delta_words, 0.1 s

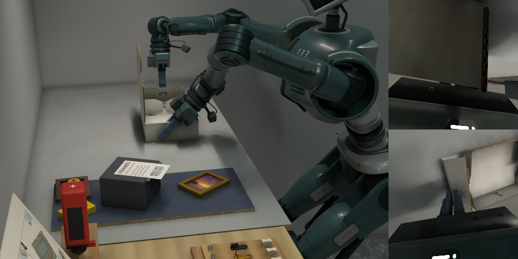R -112 637 1929, 4 96 -28, 15 -28 -95, 6. L -102 678 1650, -71 69 -11, 15 0 -99, 9. Base. Camera 1505, 0 38 93, 100 1 0

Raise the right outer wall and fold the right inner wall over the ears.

R right 2 up 8 near 15 tipaway 5 tipleft 1 open 22 L down 6 tipaway 0 close 9 B500500500
